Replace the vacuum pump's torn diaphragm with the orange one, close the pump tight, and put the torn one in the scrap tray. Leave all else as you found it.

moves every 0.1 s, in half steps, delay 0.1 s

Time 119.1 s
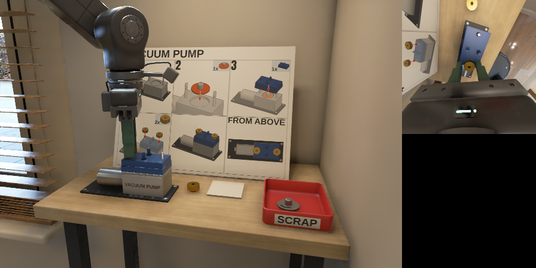C515 R464548394500600500535500406032e407423363

R498498498500382500500
R498498500500382500500
R498500500500384500500
R498500500500384500500
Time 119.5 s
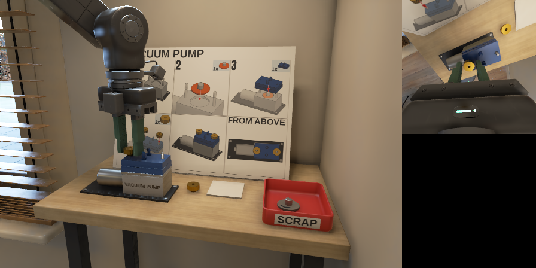C515 R464548394500600500595500469032e407423363

R498498498500382500500
R498498498500382500500
R500498498500384500500
R500498500500384500500
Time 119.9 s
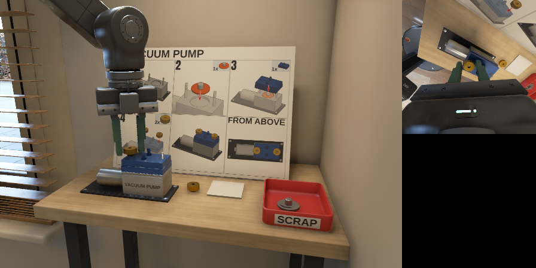C515 R464548394500600500589500545032e407423363

R498498500500382500500
R498498498502384500500
R498498498502394500500
R498500498500410498468
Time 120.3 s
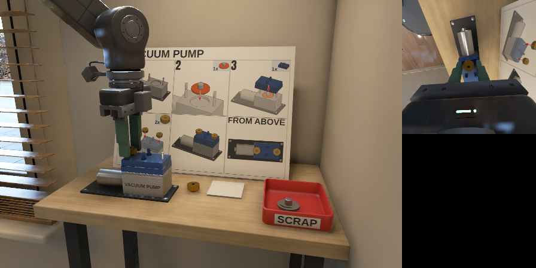C515 R464548394500600500521500598032e407423363

R498500500500446498500
R498498500500482500500
hold
R498498498500500500500
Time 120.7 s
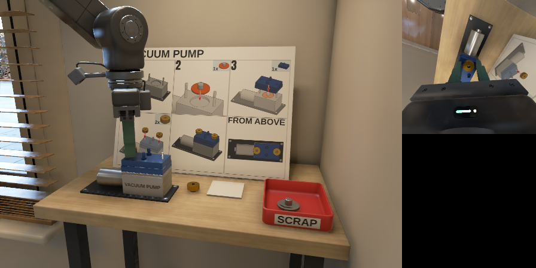C515 R464548394500600500478500597027e407423363

hold
hold
hold
R498498500500540500500
R498500500500580500500
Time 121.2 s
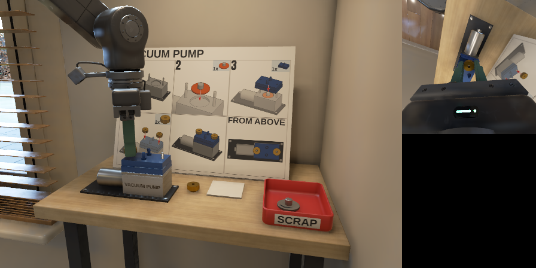C515 R464548394500600500482500598024e407423363

R498500500500602500500
R498498500500612500500
R498498500500616500500
R498500500500616500500
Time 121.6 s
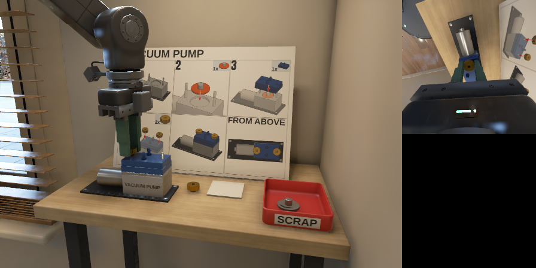C515 R464548394500600500557500582024e407423363

R498500500500618500500
R498500500500618500500
R498500500500618500500
R498498500500618500500
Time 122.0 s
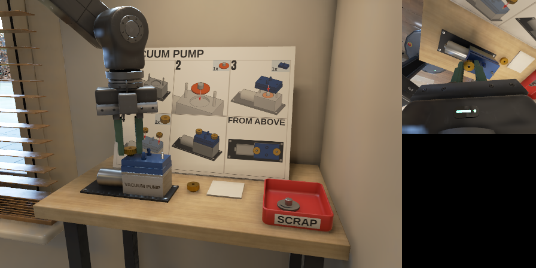C515 R464548394500600500600500506024e407423363

R498498500500616500500
R498498500500616500500
R500500500500618500500
R500500500500618500500
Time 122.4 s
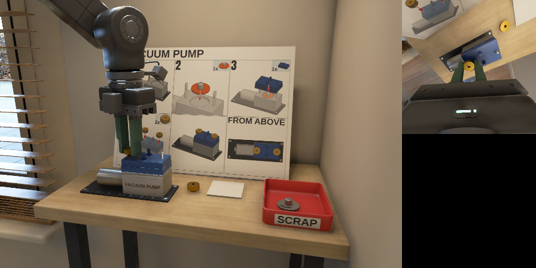C515 R464548394500600500567500426024e407423363

R500500500500618500500
R500500500500618500500
R500500500500616500500
R500498500500616500500
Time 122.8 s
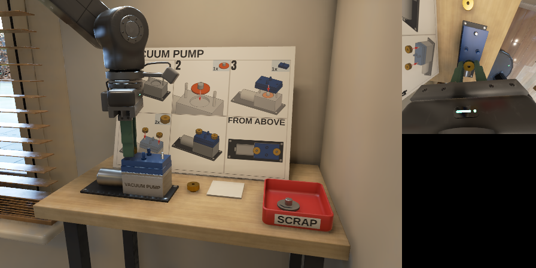C515 R464548394500600500484500401024e407423363

R500500500500618500500
R500500500500618500500
R500500500500618500500
R498500500500616500500
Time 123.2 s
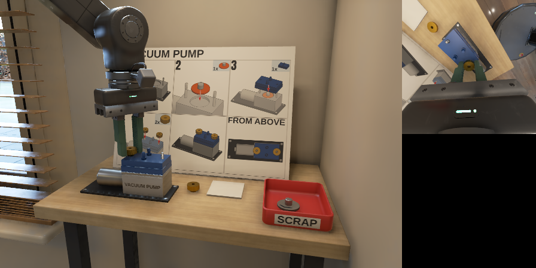C515 R464548394500600500413500451024e407423363

R498500500500606500500
R498498500500590500510
R498498500500554500508
R498498500500518500500
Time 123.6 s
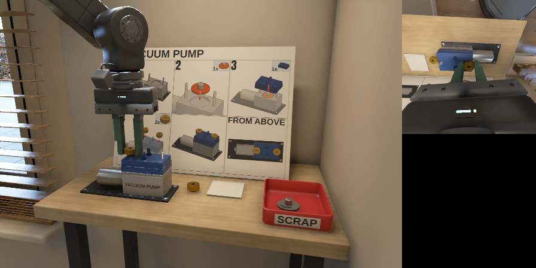C515 R464548394500600500402500522024e407423363

hold
hold
R500500498500500500500
hold
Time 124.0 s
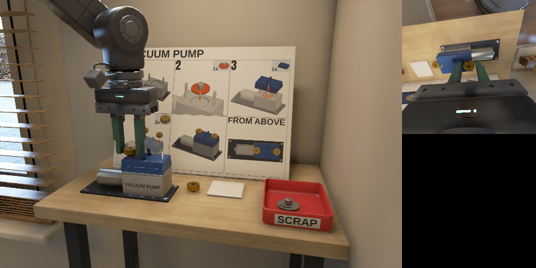C515 R464548394500600500403500525032e407423364

R498498498
hold
hold
hold
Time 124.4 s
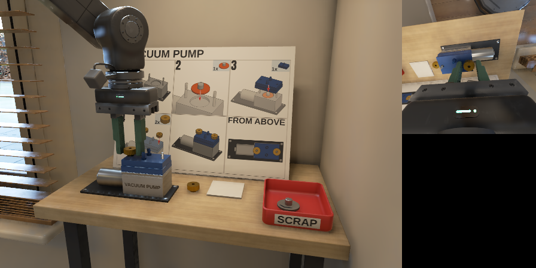C515 R464548394500600500403500525032e407423363

R498500500500460500500
R498500500500420500500
R498498498500398500500
R498498498500388500500
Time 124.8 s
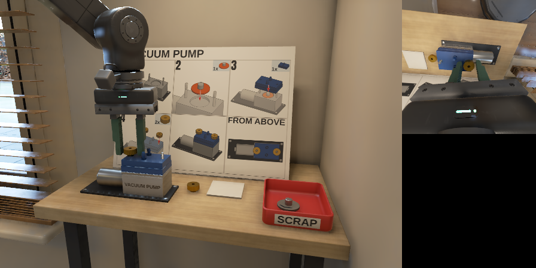C515 R464548394500600500401500486032e407423364

R498498498500384500500
R498498500500384500500
R500498500500382500500
R500498498500382500500
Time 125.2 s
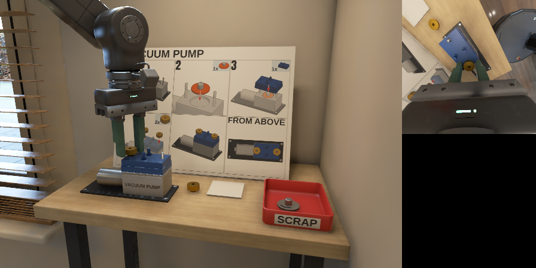C515 R464548394500600500439500421032e407423364

R498500498500384500500
R498500498500384500500
R498498500500382500500
R498498500500382500500
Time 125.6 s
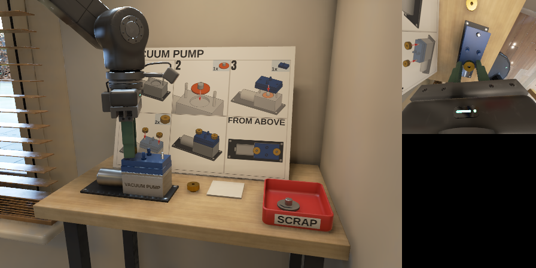C515 R464548394500600500535500406032e407423364

R498498500500382500500
R498498498500382500500
R498498498500384500500
R498498498500384500500
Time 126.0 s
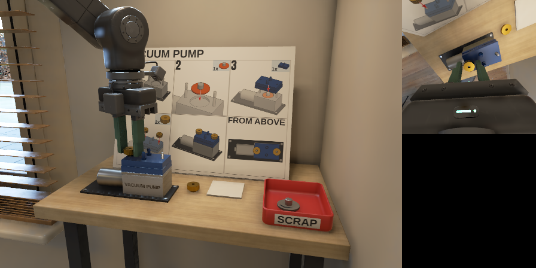C515 R464548394500600500595500469032e407423364

R498500500500382500500
R498500500500382500500
R498498498500384500500
R498498498500384500500
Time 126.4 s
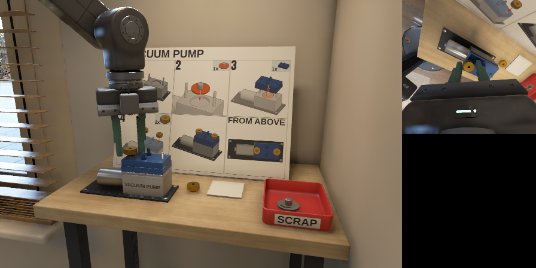C515 R464548394500600500584500555032e407423364

R498498498502382500500
R500498500502384500500
R500498500500394498500
R498500500500408498468
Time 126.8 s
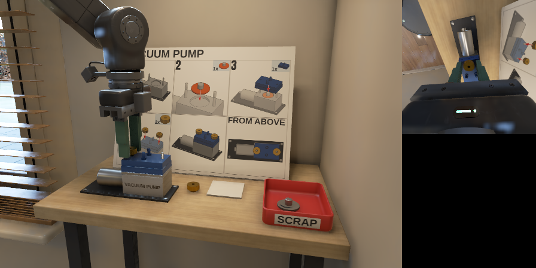C515 R464548394500600500511500599032e407423364

R498498498500446500500
R498498498500482500500
hold
hold
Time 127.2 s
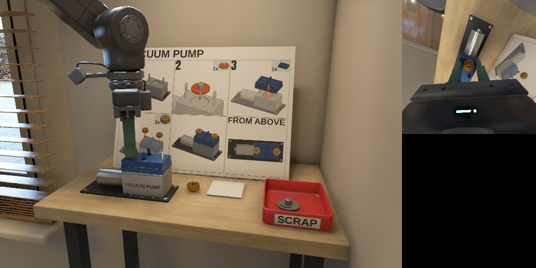C515 R464548394500600500477500597025e407423363

hold
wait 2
R498498500500540500500
R498498500500580500500
R498498500500602500500
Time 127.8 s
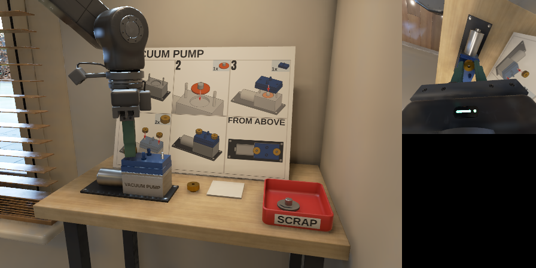C515 R464548394500600500489500599024e407423363

R498498500500612500500
R498498500500616500500
R498498500500618500500
R498498500500618500500
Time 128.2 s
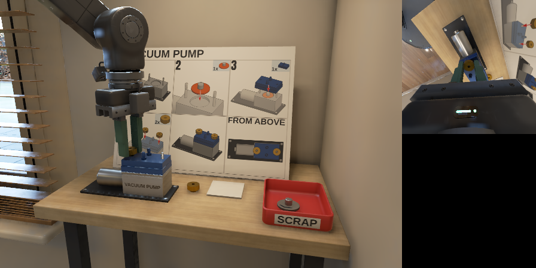C515 R464548394500600500566500575024e407423364

R498498500500618500500
R498498500500618500500
R498498500500616500500
R498498500500616500500
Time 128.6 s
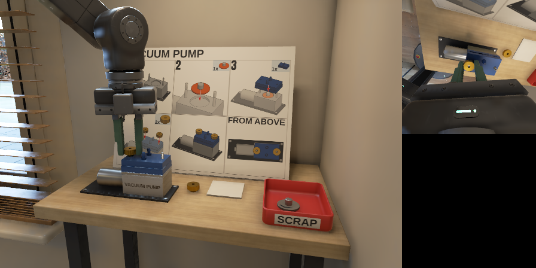C515 R464548394500600500599500484024e407423364

R500498500500618500500
R500498500500618500500
R500498500500618500500
R500498500500618500500
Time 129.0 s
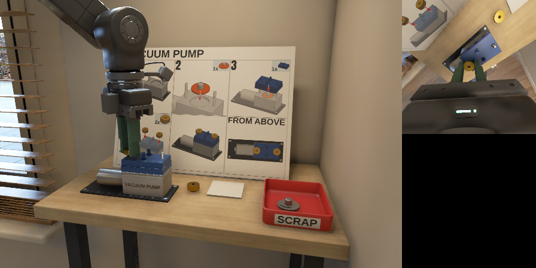C515 R464548394500600500559500419024e407423364

R500498500500616500500
R500498500500616500500
R500498500500618500500
R500498500500618500500
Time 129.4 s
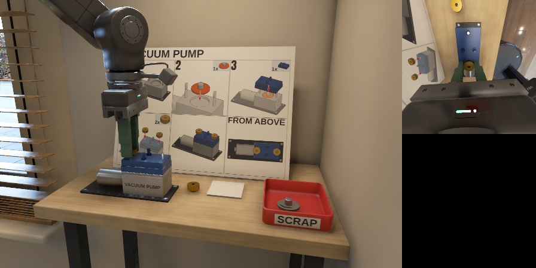C515 R464548394500600500463500407024e407423364

R500498500500618500500
R500498500500618500500
R500498500500616500500
R498498498500606500500
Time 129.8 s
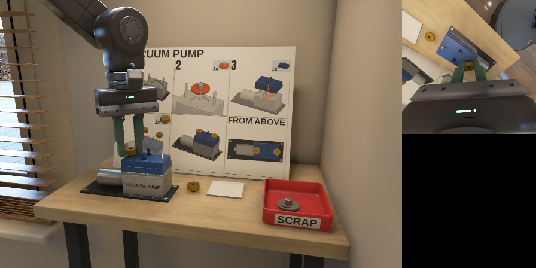C515 R464548394500600500404500472024e407423364

R498498498500590500510
R498498498500554500508
R498498500500518500500
hold
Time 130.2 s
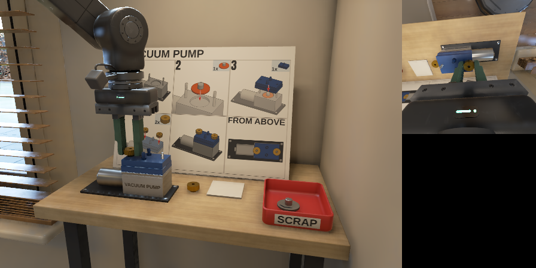C515 R464548394500600500403500525033e407423364

R498500498500500500500
R500500498
hold
hold
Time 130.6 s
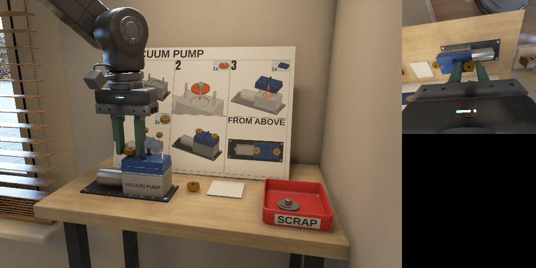C515 R464548394500600500403500525032e407423364

hold
R498498500500470500500
R498498500500438500500
R498498498500412500500
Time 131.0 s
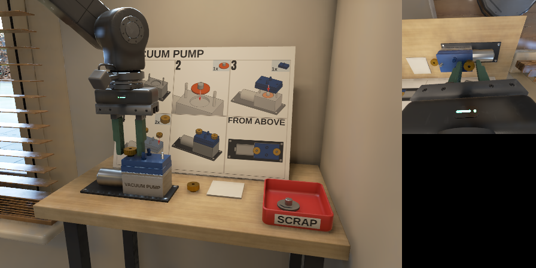C515 R464548394500600500400500510032e407423364

R498498498500392500500
R498498498500384500500
R498498500500384500500
R498498500500384500500
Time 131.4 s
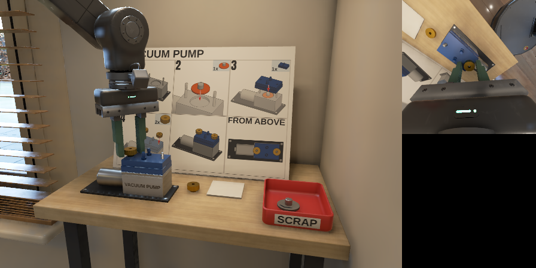C515 R464548394500600500432500427032e407423364

R498498498500384500500
R498500498500384500500
R498500498500384500500
R498498500500382500500
